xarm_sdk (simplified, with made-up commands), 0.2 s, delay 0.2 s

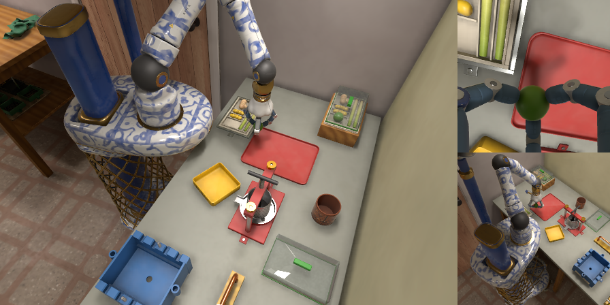R 395 107 78, 1 0 -100, 87 -50 0, 31, tips 0 -25 132, 20 11 132, -20 11 132. Base. Camera 446 -669 882, -13 61 -78, 98 21 0
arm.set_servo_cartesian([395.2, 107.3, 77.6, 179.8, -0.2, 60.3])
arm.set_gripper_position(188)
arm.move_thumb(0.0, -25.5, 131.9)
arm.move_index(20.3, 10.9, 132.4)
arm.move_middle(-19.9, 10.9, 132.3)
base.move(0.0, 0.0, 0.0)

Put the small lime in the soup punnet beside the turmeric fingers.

arm.set_servo_cartesian([297.7, 163.0, 61.5, 180.1, 0.1, 60.7])
arm.set_gripper_position(100)
arm.move_thumb(0.0, -23.7, 130.9)
arm.move_index(16.7, 9.9, 130.3)
arm.move_middle(-16.6, 8.9, 130.4)
base.move(-0.1, 0.1, 0.0)
